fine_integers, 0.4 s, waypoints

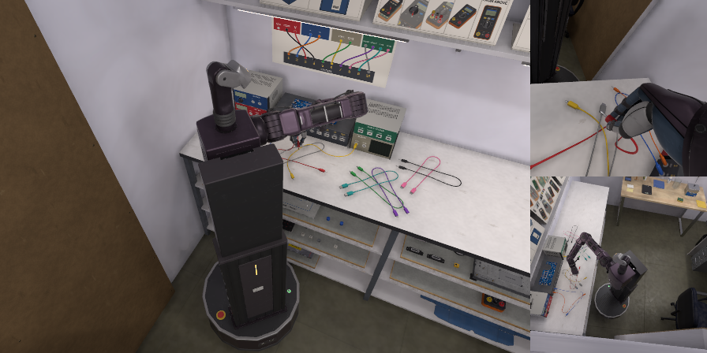R 284 -360 946, 0 -1 -100, 18 98 -1, 6, tips 14 28 105, 17 47 107, 2 45 107, -11 39 103, -24 40 91. Base. Camera -822 146 2125, 62 -19 -76, -33 -94 -3
28352,-35964,94559,-2804,-31274,200,561,1443,2755,10470,1700,4687,10665,192,4465,10660,-1109,3929,10295,-2364,4035,9139,0,0,0

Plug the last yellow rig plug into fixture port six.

36074,-29265,97099,-3632,-31426,236,0,1464,4884,9710,1674,3112,10063,380,3572,10194,-1068,3909,10235,-2358,4031,9140,2,0,-1
